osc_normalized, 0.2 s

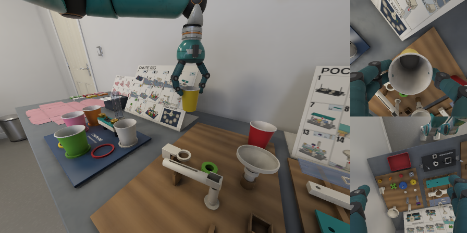R 285 -332 370, 0 0 -100, 0 100 0, 126, tips 0 -75 146, 12 74 147, -12 74 147. L 496 327 187, 1 0 -100, 86 -50 1, 58, tips 0 42 145, 12 -33 147, -12 -34 147. Base. Head 46 24. Camera 172 66 269, 64 66 -41, 72 -70 0

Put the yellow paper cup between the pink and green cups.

[0.000, 0.000, 0.000, 0.000, 0.000, 0.000, -1.00, 0.000, 0.000, 0.000, 0.000, 0.000, 0.000, 0.000, 0.000, 0.000, -0.272, 0.198, 0.000, 0.000, 0.000, 0.000, 0.10, 0.000, 0.008, 0.003, 0.000, 0.000, 0.000, 0.000, 0.000, 0.000, 0.000, 0.000, 0.000, 0.000, 0.000]
